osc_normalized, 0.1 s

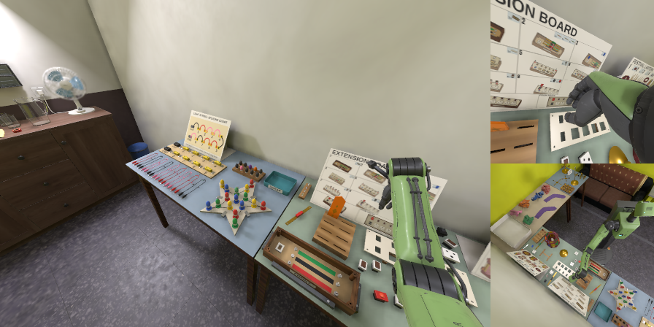R 602 -473 971, -5 9 -99, 45 -89 -10, 17, tips 15 31 124, 24 62 125, 7 63 125, -10 40 66. Base. Camera 138 9 1456, 81 8 -58, 10 -99 0

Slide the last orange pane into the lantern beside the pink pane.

[0.070, 0.139, 0.009, -0.019, -0.010, 0.169, 0.66, 0.000, 0.000, 0.000, 0.000, 0.000, 0.000, 0.000, 0.000, 0.000, 0.000, 0.000, 0.000, 0.000, 0.000, 0.000]
